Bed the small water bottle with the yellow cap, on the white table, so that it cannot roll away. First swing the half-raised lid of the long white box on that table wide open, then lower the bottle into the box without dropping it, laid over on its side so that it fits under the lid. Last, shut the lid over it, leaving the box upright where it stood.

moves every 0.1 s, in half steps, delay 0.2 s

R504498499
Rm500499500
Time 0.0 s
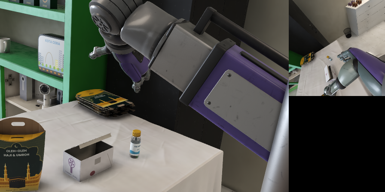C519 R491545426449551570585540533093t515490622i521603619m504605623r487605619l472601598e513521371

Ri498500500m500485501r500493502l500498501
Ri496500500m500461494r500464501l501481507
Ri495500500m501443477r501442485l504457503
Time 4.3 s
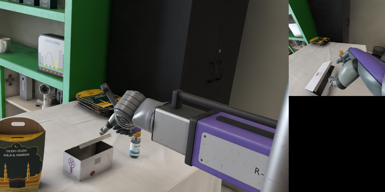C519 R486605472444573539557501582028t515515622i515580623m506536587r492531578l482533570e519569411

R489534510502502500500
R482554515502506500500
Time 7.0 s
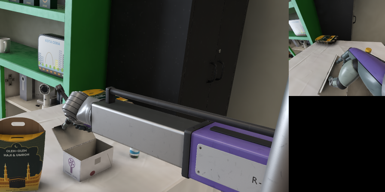C519 R452616499447573543562500578028t515515622i515580623m506536587r492531578l482533570e483580438

R526468484
R541454478
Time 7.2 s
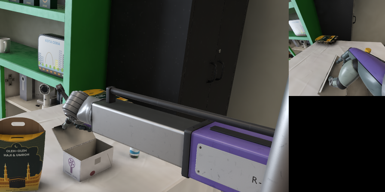C519 R453615498447573543562500578028t515515622i515580623m506536587r492531578l482533570e484579437

R564456483
R586472496500498502500
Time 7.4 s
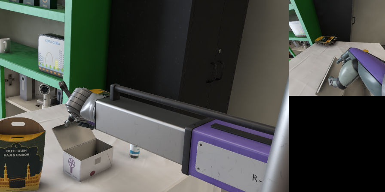C519 R458610496447573543562500578028t515515622i515580623m506536587r492531578l482533570e488574435

R600482508502498502500
R605488516502498502500t500499500i500502500
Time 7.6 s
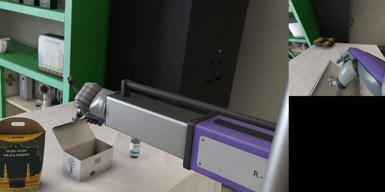C519 R467607496446573543562500579028t515515622i515580623m506536587r492531578l482533570e497572433

R608494519t500507499i500497500m500500499r500500499l501499500
R608500519503500504500t500498500i500502500m500500501l501500501
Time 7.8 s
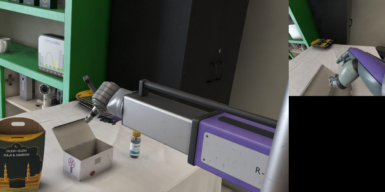C519 R478606497445572543561499579029t515515622i515581623m506536587r492531578l482533570e508571434

R608504519t500496500m500500501
R609506517502500502500
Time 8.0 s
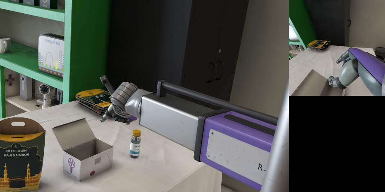C519 R489606499444571543561500579025t515518622i515579623m506536587r492531578l482532570e519572435

R605508518t500496500i500503500
R603512516500498502500m500500499
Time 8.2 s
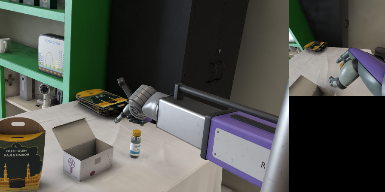C519 R501607501444570543561500580031t515513622i515582623m506536587r492531578l482532570e529573436

R583510513t500498500i500502500
R558506508
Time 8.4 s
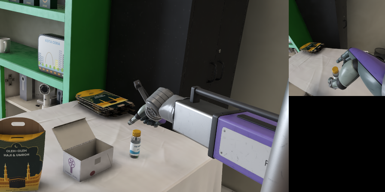C519 R512608503443570543560500580033t515512622i515583623m506536587r492531578l482532570e539574437

R529502504t500499500i500501500
R512500502502502500500
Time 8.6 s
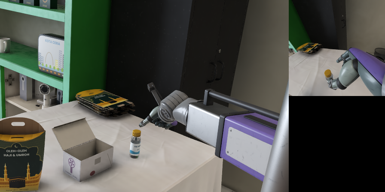C519 R518609504442570543560500580035t515511622i515584623m506536587r492531578l482532570e545575437

hold
R500498498500500500500
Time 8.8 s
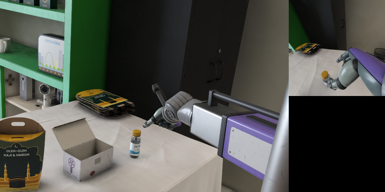C519 R520609505442569543560500580035t515510622i515584623m506536587r492531578l482532570e546575437

hold
hold
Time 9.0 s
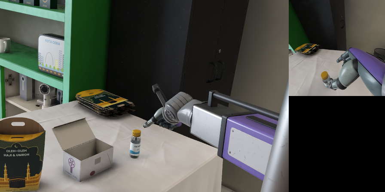C519 R520609505442569543560500580035t515510622i515585623m506536587r492531578l482532570e546575437

R502498500
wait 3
R496506503
R487514508t500501500i500499500
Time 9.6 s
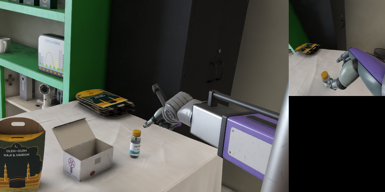C519 R520609505442569543560500580035t515510622i515585623m506536587r492531578l482532570e546575437

R474528516t500503500i500498500
R467540523t500508499i500492500m500499498r500499497l501500498
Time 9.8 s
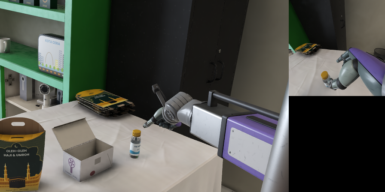C519 R519610505443569543560500580035t515510622i515585623m506536587r492531578l482532570e545576438

R465542523t500502500i500498500m500500501r499500500l500500501
R469536521t500502500i500497500m500500501l500500501
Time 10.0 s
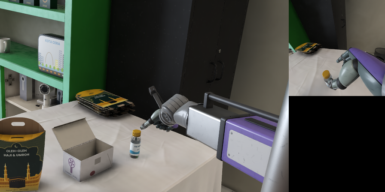C519 R515614508443570543560500580032t515512622i515583623m506536586r492531578l482532570e541580441

R476528515i500497500r500500501
R484520512t500502500i500495500
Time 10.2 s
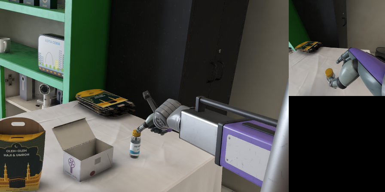C519 R511619510442569543560500580028t515515622i515580623m506536586r491531578l482532570e538584444

R491512507t500503500i500495500
R497506505t500504500i499495500r500500499
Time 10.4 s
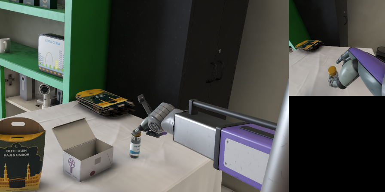C519 R509622512443569543560500580026t515516622i515578623m506536587r491531579l482532571e536586445

R498500500t500507500i499495500
R500500500t500501500i500497500
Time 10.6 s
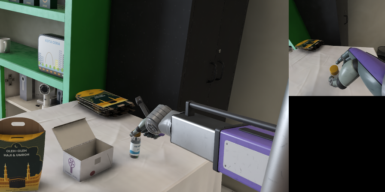C519 R508623513443569543560500580023t515517622i515574623m506536587r491531579l482532571e535587446

R500500500t500507499i501490499m500499497r500500497l501500498
Rt500501500i500496500m500501500r500500499l501500500
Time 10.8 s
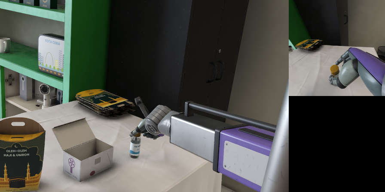C519 R508623513442569543560500580018t515521622i515571623m506536587r491531578l482532571e535587446

R500500500t500504500i500496499m500500501l500500501
R500500500t500501500i500501500
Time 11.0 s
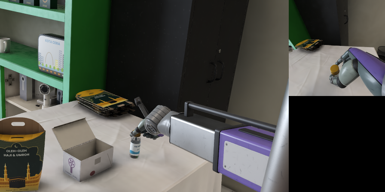C519 R507624513442569543560500580013t515523621i515566623m506536586r491531577l482532569e535587446

Rt501507498i501493499m500499498r500500498l501500499
Rt501513496i502487497m500498496r500499496l502499496
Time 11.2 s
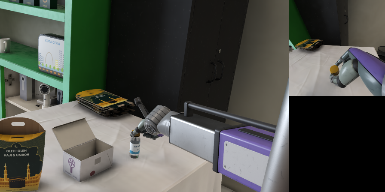C519 R507624513443569543560500580013t515524622i515566623m506536587r491531578l482532570e535587446

Rt501514496i502484496m500498496r500499496
Rt501515496i502484496m500498496r500499496l502499496
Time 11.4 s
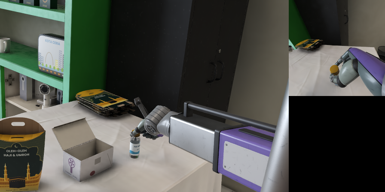C519 R507624513443569543560500580011t515525621i515566623m506536586r491531577l482532569e535587446

R502496500m500498496r500499496l502500496
R502488500m500498496r500499496l501500496
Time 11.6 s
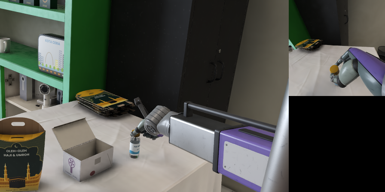C519 R507624513443569543560500580009t515525621i515564622m506534583r492530575l483531566e535587446

R500478500m500499496r500499496l501499496
R500462498500498498500m500499496r500499496l500499496
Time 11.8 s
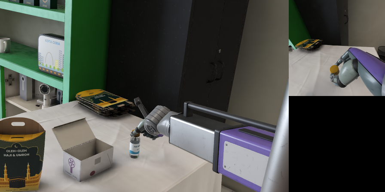C519 R507623513443569543560500580009t515525621i515564622m506533581r492530572l483531563e535587446

R495448495501494496500t502515496m500499496r500499496
R488446489501488490500m500499496r500499496l500501498
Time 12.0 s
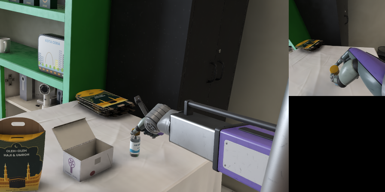C519 R507621513443570543560500580008t515525621i515564622m506532578r492529570l484530561e534584446

R480454485501480482500m500499496r500500496
R475458483501476478500
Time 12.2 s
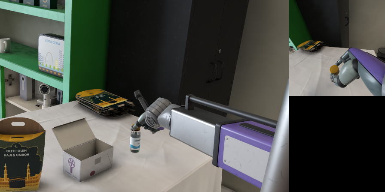C519 R506615513443571542557498582008t515525621i515564622m507532576r492528568l483530559e534578446

R473460481501474476500m500500497r500500497l501501499
R471462480503474475500
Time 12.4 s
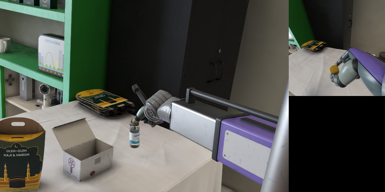C519 R504611511446575537550493586008t515525621i515564622m507531574r492528566l483531558e533574445

R471464480503474477500
R469468480501474478500m500501498r500501498
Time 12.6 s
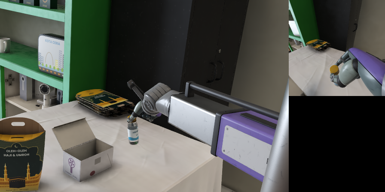C519 R501607509450580532541489591008t515525621i515564622m507531572r492528565l483531557e531570445

R469472478501474476500
R466478476503474475500
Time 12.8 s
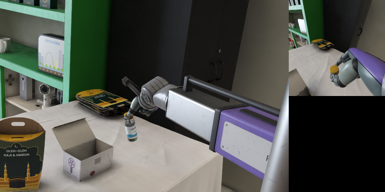C519 R498603506454584528530485594008t515525621i515564622m507532571r492528565l483531556e529566444

R466484476501474476500
R464488475501474476500
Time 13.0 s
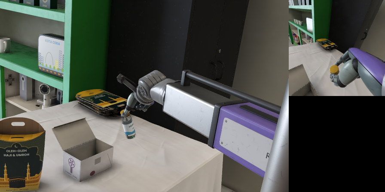C519 R494601504460588524520482596008t515525621i515564622m507532570r492529564l483531556e526563443

R462492473501472476500
R462496473501474478500
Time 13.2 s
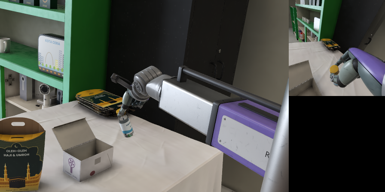C519 R490600501466592521508481598008t515525621i515564622m507532570r492529564l483531556e523561443

R462500473501474478500
R460502471501474476500
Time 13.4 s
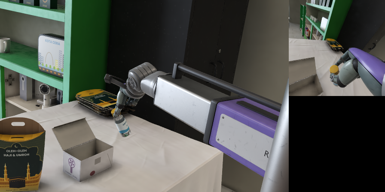C519 R486600498473594518496480598008t515525621i515564622m507532570r492529564l483531556e519559442

R460502471501474476500
R459502469501474478500
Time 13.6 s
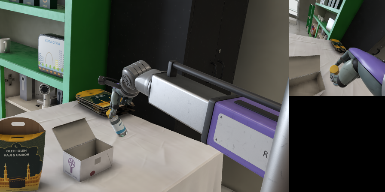C519 R482600495480597517485480597008t515525621i515564622m507532570r492529564l483531556e515559441

R460504471501474476500
R460504471503474475500
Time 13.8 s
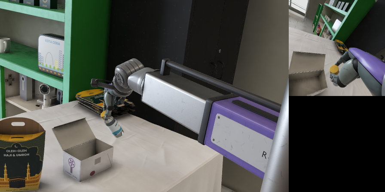C519 R478601492487598515474482595008t515525621i515564622m507532570r492529564l483531556e511558440

R462504471501474476500
R462502471501474478500
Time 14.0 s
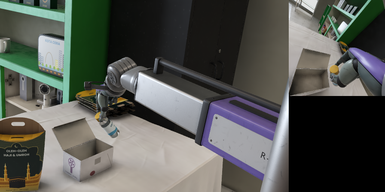C519 R473601489495599515463484592008t515525621i515564622m507532570r492529564l483531556e506557438

R464502475501476480500
R473502480500482484500
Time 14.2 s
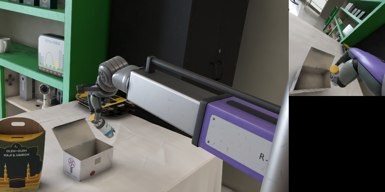C519 R469602486503599515453488587008t515525621i515564622m507532570r492529564l483531556e501557437

R484500486501490490500
R493498493499496496500
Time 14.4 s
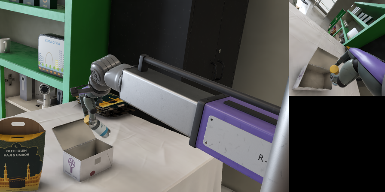C519 R465602483509598517445491583008t515525621i515564622m507532570r492529564l483531556e497556436

hold
R502498500
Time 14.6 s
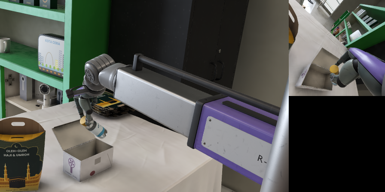C519 R464603482511598517442493581008t515525621i515564622m507532570r492529564l483531556e496556436

hold
hold
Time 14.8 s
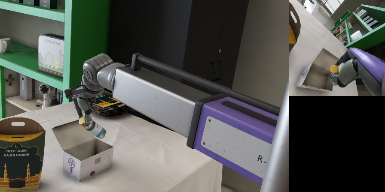C519 R464603482512598516442493581008t515525621i515564622m507532570r492529564l483531556e496556436

hold
hold
R502508500
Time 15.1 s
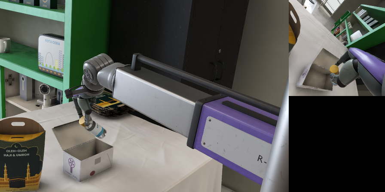C519 R464603482511598516442493581008t515525621i515564622m507532570r492529564l483531556e496556436

R504522499
R504540497
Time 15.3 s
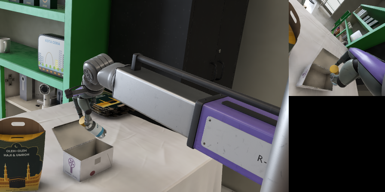C519 R464604482511598516442493581008t515525621i515564622m507532570r492529564l483531556e496557436

R504556497
R503566495
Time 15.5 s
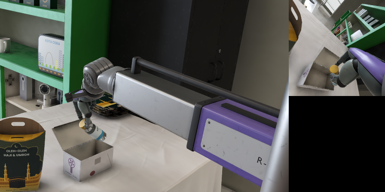C519 R464608482511598516442493581008t515525621i515564622m507532570r492529564l483531556e496560436

R503568495
R504560497
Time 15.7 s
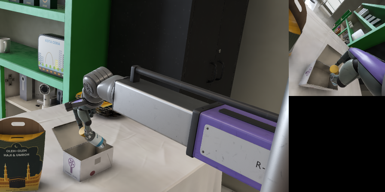C519 R464615482512598516442493581008t515525621i515564622m507532570r492529564l483531556e496567435

R502548498
R502538498
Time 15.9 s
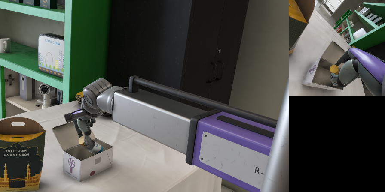C519 R465623481512598516442493581008t515525621i515564622m507532570r492529564l483531556e496573435

R500532498498500502500
R495528497499500504500
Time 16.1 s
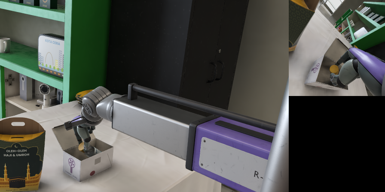C519 R464627481512598516442493581008t515525621i515564622m507532570r492529564l483531556e496577435

R493526493499500504500
R493526493497498505500
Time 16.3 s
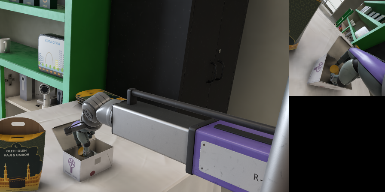C519 R464630481510598516442493581008t515525621i515564622m507532570r492529564l483531556e496580435

R495524495497498505500
R497520496497500505500
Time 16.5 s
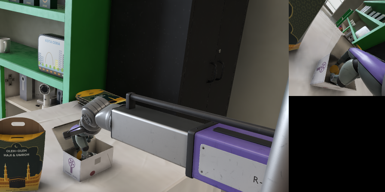C519 R463634480509599515442493581008t515525621i515564622m507532570r492529564l483531556e496582435

R497518496
R498512498498500502500
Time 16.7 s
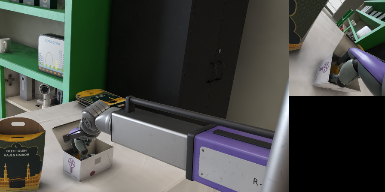C519 R462636480507599514442493581008t515525621i515564622m507532570r492529564l483531556e496584435

R500506498
hold
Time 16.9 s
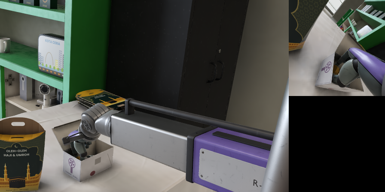C519 R462638479507599513442493581008t515525621i515564622m507532570r492529564l483531556e496586435

hold
hold
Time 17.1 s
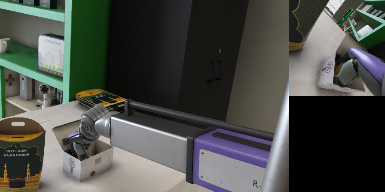C519 R462638479506599513442493581008t515525621i515564622m507532570r492529564l483531556e496586435

R502500500t501508498i501493498r500500499
Rt499500500i500501500r500500499
R502502500t500499500r499500500
Rr499500500
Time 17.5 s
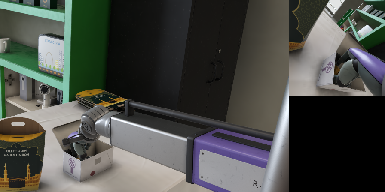C519 R462638479506599513442493581009t515525621i515565622m507533570r493529564l483531556e496586435

R502490498r500500499
R502478498r500500499
